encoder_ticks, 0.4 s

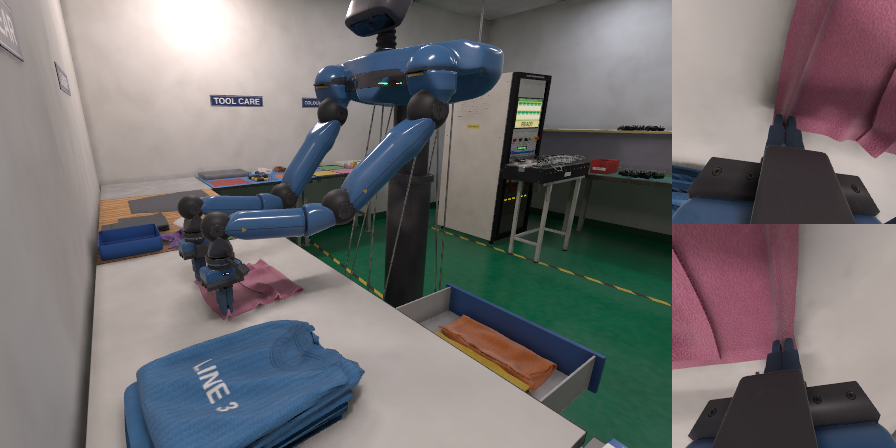R joints -1 33 67 0 -99 -91, 626 -204 806, 0 0 -100, 100 5 0, 5. L joints -18 41 52 0 -93 -69, 637 39 806, 0 0 -100, -100 -5 0, 6. Torso joints 637. Base. Camera 898 840 1278, -59 -75 -29, -78 62 -1
2033,2419,2806,2046,918,1007,5,1847,2512,2643,2048,991,1259,6,637,0,0,2048

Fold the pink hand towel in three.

2034,2402,2858,2049,902,1007,0,1844,2490,2707,2039,966,1262,7,637,0,0,2048
